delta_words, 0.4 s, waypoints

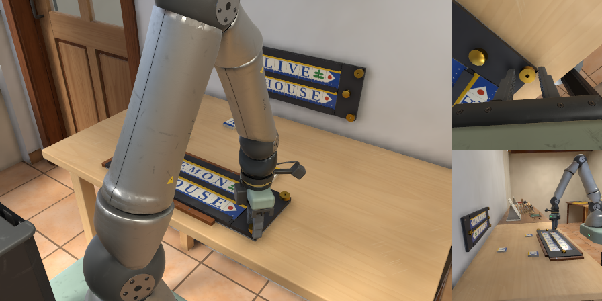R 65 620 672, 0 100 0, 19 0 -98, 36. Base. Camera 1512, 0 53 85, 100 0 0

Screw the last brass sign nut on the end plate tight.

R up 1 near 1 ccw 21 B500500500
